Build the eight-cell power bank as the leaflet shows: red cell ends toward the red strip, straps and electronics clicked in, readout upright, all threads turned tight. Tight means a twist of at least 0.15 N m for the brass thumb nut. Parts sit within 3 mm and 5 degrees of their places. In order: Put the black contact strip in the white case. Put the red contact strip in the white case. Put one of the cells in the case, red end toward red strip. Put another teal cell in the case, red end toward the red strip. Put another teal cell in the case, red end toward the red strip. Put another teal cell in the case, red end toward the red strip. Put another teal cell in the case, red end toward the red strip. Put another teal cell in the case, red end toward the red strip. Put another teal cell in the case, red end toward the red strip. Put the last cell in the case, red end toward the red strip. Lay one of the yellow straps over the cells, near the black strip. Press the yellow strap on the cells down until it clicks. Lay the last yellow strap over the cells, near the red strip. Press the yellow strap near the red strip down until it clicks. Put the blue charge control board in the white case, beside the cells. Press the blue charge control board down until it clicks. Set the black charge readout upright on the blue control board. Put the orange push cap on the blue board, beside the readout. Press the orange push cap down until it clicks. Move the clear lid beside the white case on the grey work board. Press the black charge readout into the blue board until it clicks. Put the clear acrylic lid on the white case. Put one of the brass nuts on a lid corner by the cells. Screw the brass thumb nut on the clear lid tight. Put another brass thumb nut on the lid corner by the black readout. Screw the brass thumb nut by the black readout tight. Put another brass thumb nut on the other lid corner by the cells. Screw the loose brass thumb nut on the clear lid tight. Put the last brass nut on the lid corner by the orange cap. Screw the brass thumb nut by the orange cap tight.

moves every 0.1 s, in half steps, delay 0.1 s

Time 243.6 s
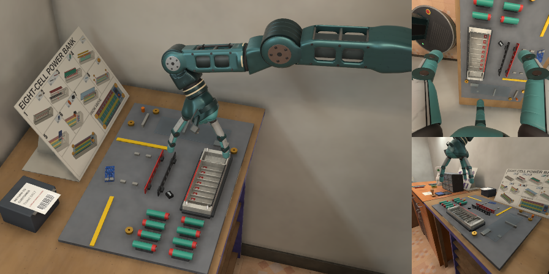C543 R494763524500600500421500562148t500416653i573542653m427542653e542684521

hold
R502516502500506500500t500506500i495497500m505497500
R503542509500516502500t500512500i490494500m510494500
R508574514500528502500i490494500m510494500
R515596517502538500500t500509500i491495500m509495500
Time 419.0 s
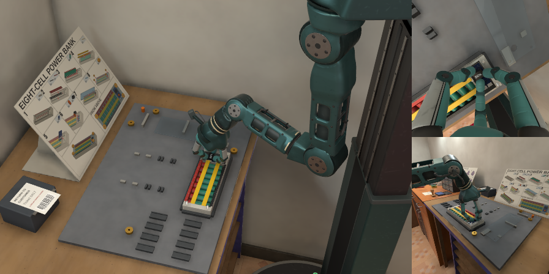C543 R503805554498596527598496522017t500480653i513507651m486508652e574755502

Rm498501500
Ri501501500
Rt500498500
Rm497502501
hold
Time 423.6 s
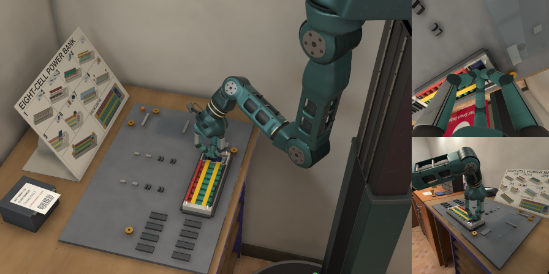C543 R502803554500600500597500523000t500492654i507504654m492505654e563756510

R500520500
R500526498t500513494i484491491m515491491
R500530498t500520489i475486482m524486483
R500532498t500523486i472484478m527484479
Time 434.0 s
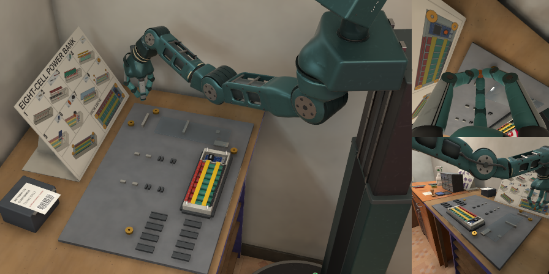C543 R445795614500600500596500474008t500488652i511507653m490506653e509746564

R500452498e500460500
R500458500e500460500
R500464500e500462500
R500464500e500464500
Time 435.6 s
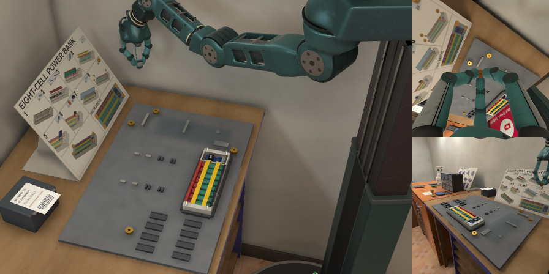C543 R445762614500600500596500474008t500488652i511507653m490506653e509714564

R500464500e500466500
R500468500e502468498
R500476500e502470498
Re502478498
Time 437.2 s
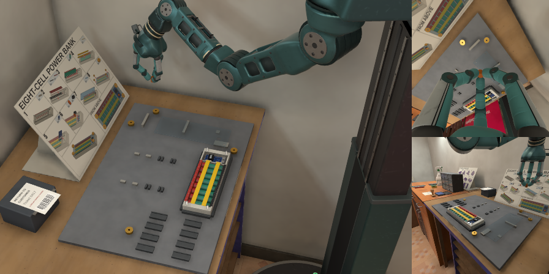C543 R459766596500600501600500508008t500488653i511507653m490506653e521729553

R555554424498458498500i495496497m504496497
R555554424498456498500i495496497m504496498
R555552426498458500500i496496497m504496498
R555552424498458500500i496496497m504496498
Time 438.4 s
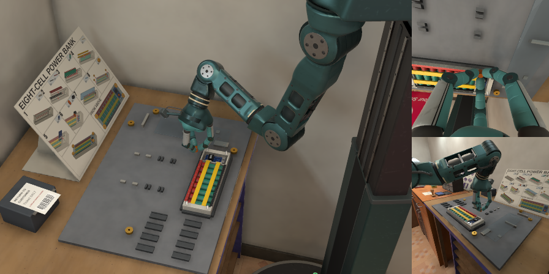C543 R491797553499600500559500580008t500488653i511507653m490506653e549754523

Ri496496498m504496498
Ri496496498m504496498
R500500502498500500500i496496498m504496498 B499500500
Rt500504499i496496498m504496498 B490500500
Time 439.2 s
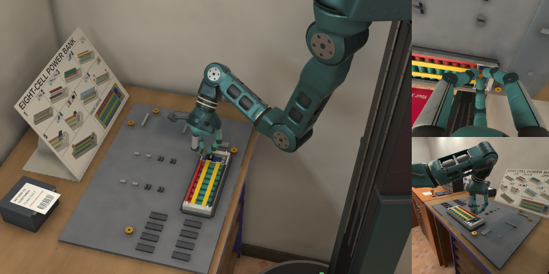C543 R499798552501600500558500582008t500488653i512507653m490506653e558754523

Ri496496497m504496497
Ri496496498m504496498
Ri496496498m504496498
Ri496496498m504496498
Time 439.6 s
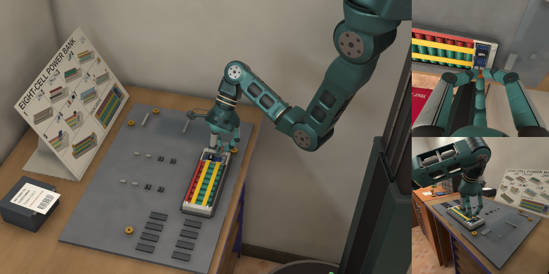C543 R509797552499600500558501582008t500488652i511507652m490506653e565754523

Ri496496498m504496498
Ri496496498m504496498
Ri496496498m504496498
Ri496496498m504496498
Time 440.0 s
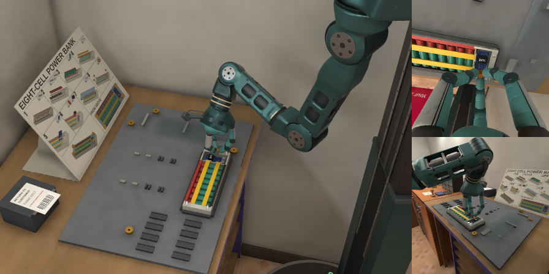C543 R507798552500600500558500582008t500488652i512507652m490506653e564754523

Ri496496498m504496498
Ri496496498m504496498
Ri496496497m504496497
R504504501i496496498m504496497
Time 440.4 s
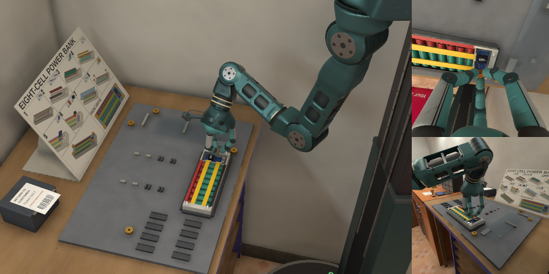C543 R507798552500600500558500582008t500488652i512507653m490506653e565754523

R504510501i496496498m504496497
R500514500i496496498m504496498
R498514500i496496498m504496498
R498510500i496496498m504496498
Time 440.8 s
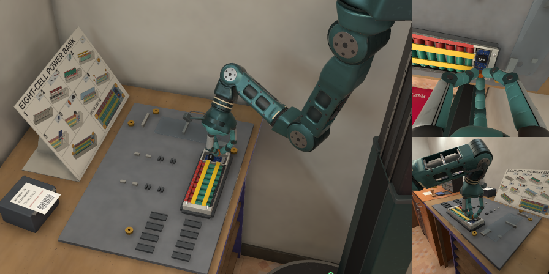C543 R507799552500600500558500582008t500488652i511507653m490506653e565754523

Ri496496498m504496498
R502502500i496496498m504496498
Ri496496497m504496497
Ri496496497m504496497
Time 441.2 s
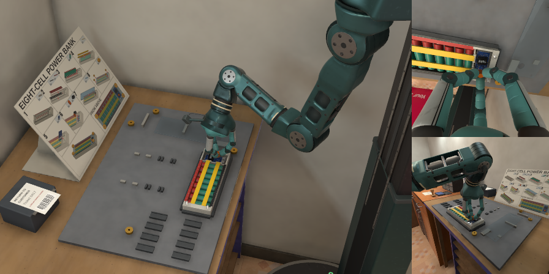C543 R507801552500600500558500582008t500488652i511507653m490506653e565754523

Ri496496497m504496497
Ri496496498m504496498
Ri496496498m504496498
Ri496496498m504496498
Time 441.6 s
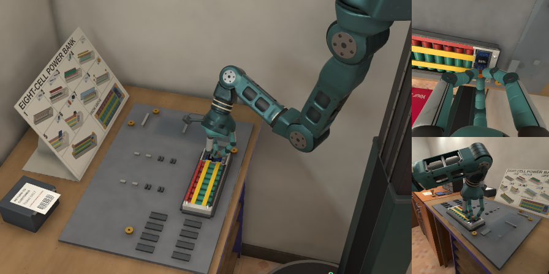C543 R507801552500600500558500582008t500488652i511507652m490506653e565754523

R500506500i496496498m504496498
R500514500i496496498m504496498
R500518500i496496498m504496498
R500516500i496496498m504496498
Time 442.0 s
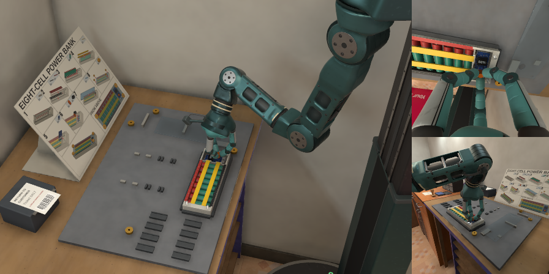C543 R507802552500600500558500582008t500488652i512507653m490506653e565754522

R500510500i496496498m504496497
Ri496496498m504496497
Ri496496498m504496497
Ri496496498m504496498
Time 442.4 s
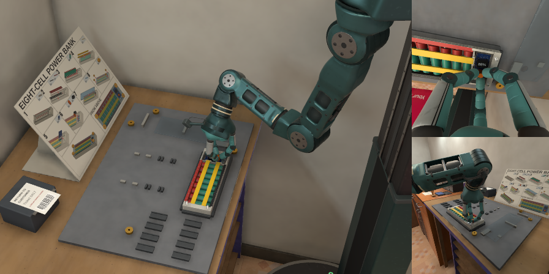C543 R507805552500600500558500582008t500488652i512507653m490506653e565754522

Rt500498500i501501500m499501500
hold
hold
Rt500498500i501501500m499501500
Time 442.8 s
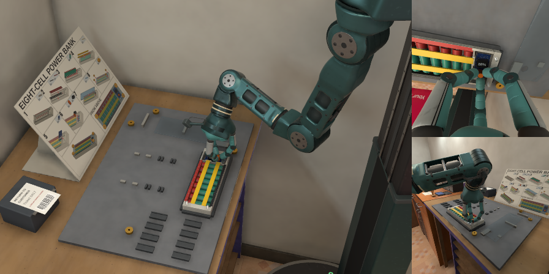C543 R507805552500600500558500582010t500487652i512507653m489507653e565754522

hold
Rm499501500
Rt500498500i501501500m499501500
Rt500498500
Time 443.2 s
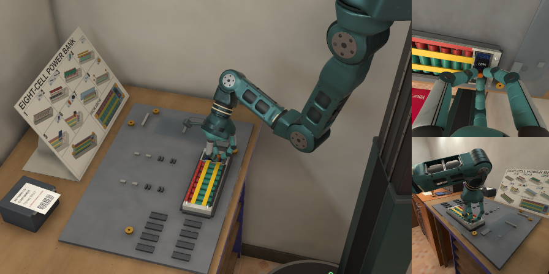C543 R507805552500600500558500582013t500485652i513507653m488507653e565754522

Rt500498500
Rt500498500i502501500
Rt500497501
hold
Ri502501501
R500498500i502501501
R500488500t500499500
R500474500
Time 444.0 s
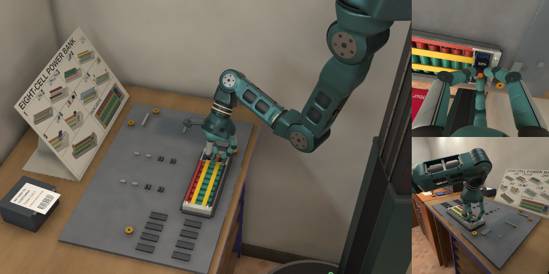C543 R507804552500600500558500582017t500481653i515509653m487508653e565754522

R498476502t500501500
hold
R500498500m499500500
hold
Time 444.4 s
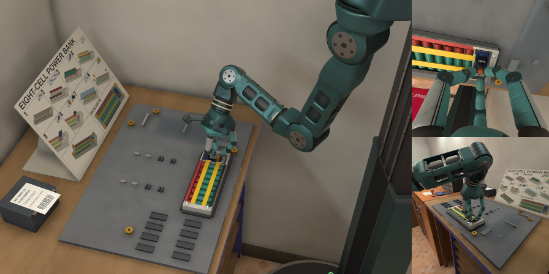C543 R507800552500600500558500582018t500482653i516509653m487508653e565754523

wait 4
Rt500506500i495497500m505497500
hold
Ri494497499m506497499
Rt500506500i494497499m506497499
Rt500506500i495497500m505497500
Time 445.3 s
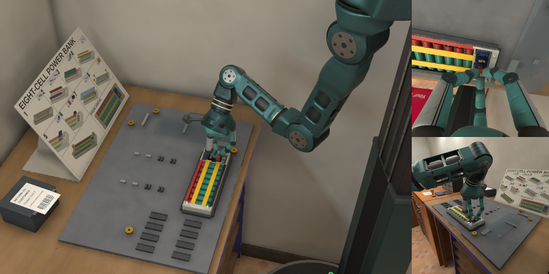C543 R507801552500600500558500582008t500488653i511507653m491505653e565754523

Ri495497500m504497500
R502504502t500505500i495497500
R507510509t500506497i494497496m507496496
R509516510t500507497i494496496
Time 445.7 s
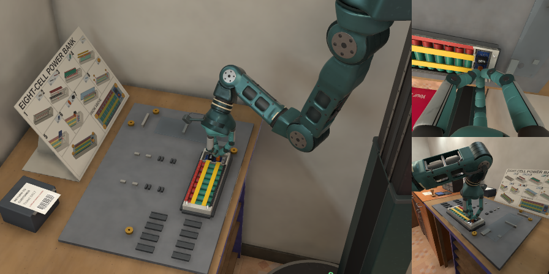C543 R507801552500600500558500582000t500492654i508504654m493504654e565754523

R505518505t500506497i494497497m506496497
R502520500i493496497m507496497
R502528500t500513494i484491491m516491490
R504530503t500520488i476486482m525486481
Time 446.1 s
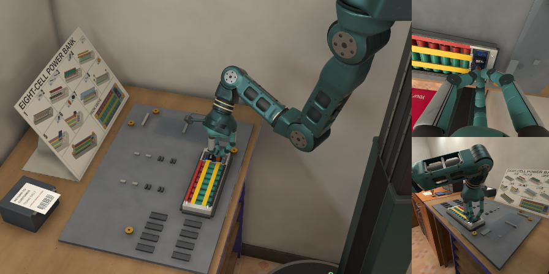C543 R508802553499600500558501582000t500493653i507504653m493504654e565754523

Rt500522486i472484477m528484476
Rt500521486i473485477
Rt500520486i474485478m527485477
Rt500520487
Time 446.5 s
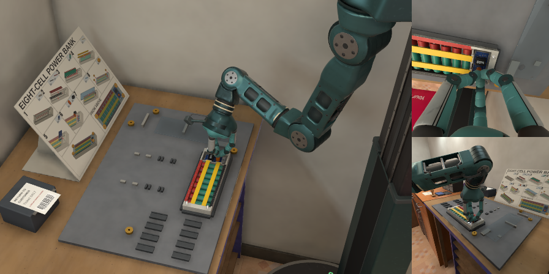C543 R508803553498600499557502582000t500495651i506503653m494503653e565754523

R505520505
R505508505t500521488
R503498505m527484478
R504488503t500522487i474485479
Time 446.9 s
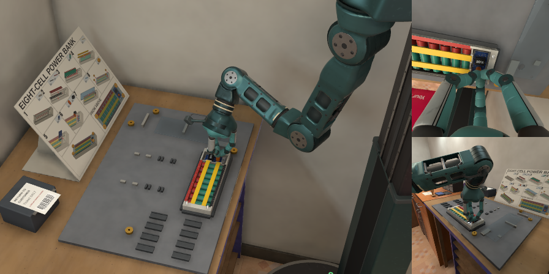C543 R508803554499600499558501582000t500494652i506503652m495503653e565754523

R502484500m528484478
R502488498t500522487
hold
hold
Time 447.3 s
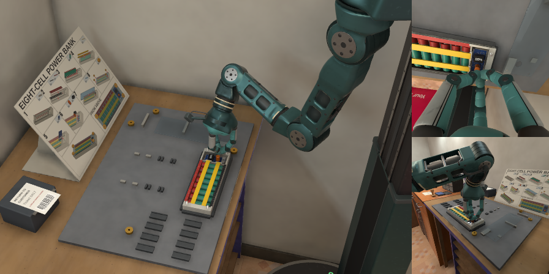C543 R508801554500600500558500582000t500494652i506503652m494503653e565754523

Rm528484477
Rt500516490i480488485m521488484
R497498504500502500500t500512493i485491490m516491489
R487492516500512500500t500494500i501501498m500500498
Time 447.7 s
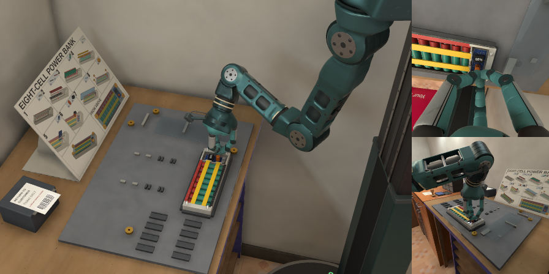C543 R508801554500600500558500582000t500494652i506503653m494503653e565754523

R472486536500526502500t500460504i533519504m467519504
R453488561500544502500t500437501i554531501m446531501
R440492579500556502500i552530500m447531500
R433494586500562502500t500467496m466520496
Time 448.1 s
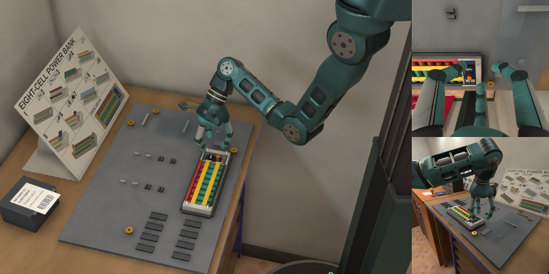C543 R501798563499600499575501566079t500448657i540523657m461523658e561752527

R433494586501562504500t500489497m486508496
R446494570501552504500
R459496552502540502500i501501499
R477502529502522502500m500500499
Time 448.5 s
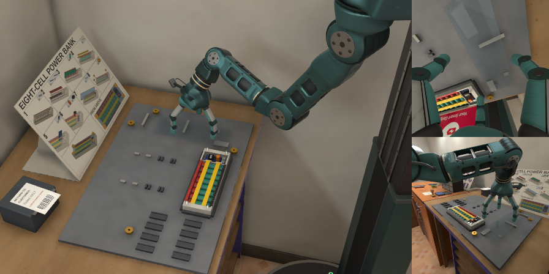C543 R489797579498600499595502531126t500429653i562536653m438536653e553747537

R492510509t500501500i499500500
R500510500
R500508498
hold
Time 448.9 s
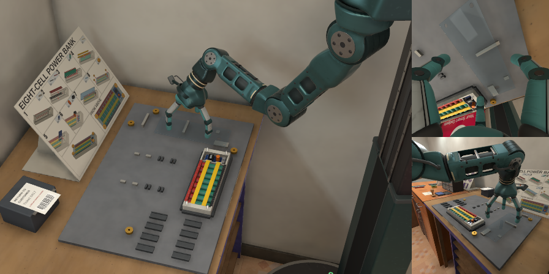C543 R487799582497600500597503525125t500429653i561535653m439535652e551746538

hold
hold
R500522500
R500544498
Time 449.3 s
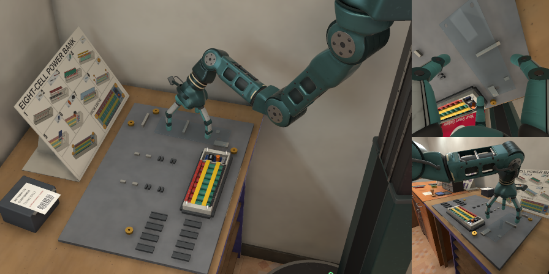C543 R486799581497600500597503526125t500430653i561535653m438536652e551746538

R502552498500500498500
R500546498
R500528500
R500510500
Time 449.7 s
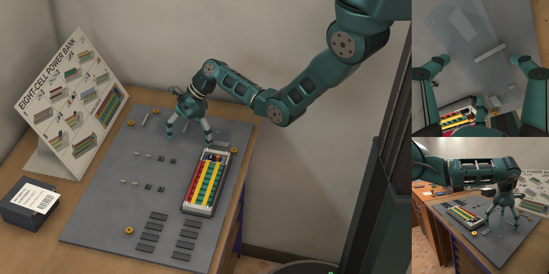C543 R487809581498600500597502526125t500430653i561535653m438536652e551746538

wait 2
Rt500505500i496498500m505497500
Rt500510500i491495500m510494500
Rt500511500i491495500m511494500
Rt500508500i491495500m511494500
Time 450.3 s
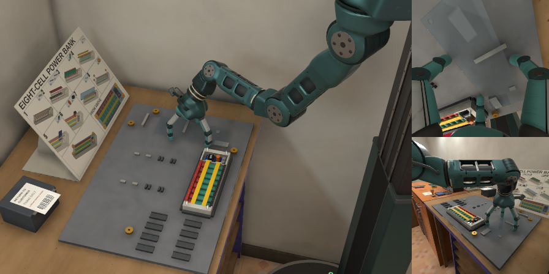C543 R487810581498600501597502525116t500434653i558534653m442533652e551746538

Rt500493500i501501500m511494500
Rt500499501i492495501m507496501
Rt500507501i483490500m514492500
Rt500517500i474485499m520489498
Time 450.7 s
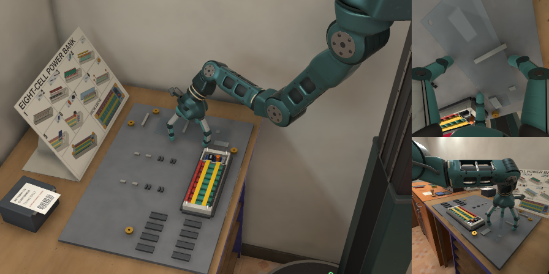C543 R487810581498600501597502526109t500434653i557533653m451528652e551746538

R500494500
R500482500
R497462495500498500500
R494442485500492500500
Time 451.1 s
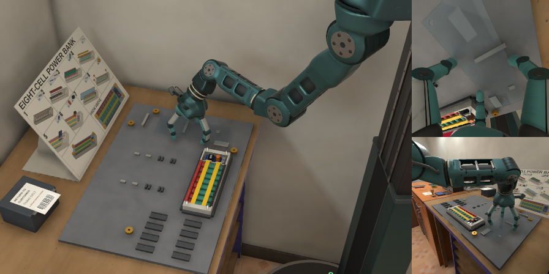C543 R487808581498600501597502526099t500443653i557533653m456525653e551746538

R487444467500478500500
R481466444500460500500
R474486429500450500500
R473496422498446498500
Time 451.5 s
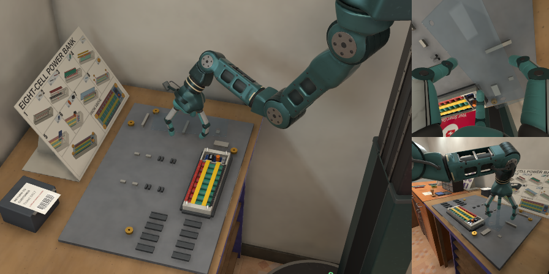C543 R484798575497600500591502540099t500443653i558533652m457525653e550746537

R471500422498446498500
R472500424500448500500
R475500423500448500500
R475500423498448500500
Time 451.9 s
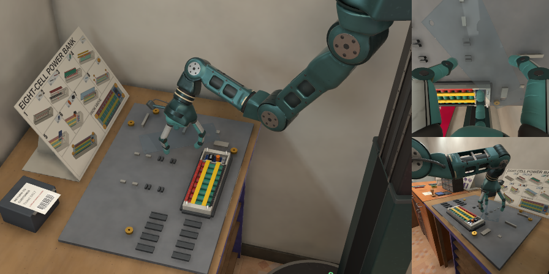C543 R478798558498600500569501572099t500444653i558533652m457525653e546745533

R473500422498446498500
R472498424500446498500
R473498422500446500500
R473498422500448500500
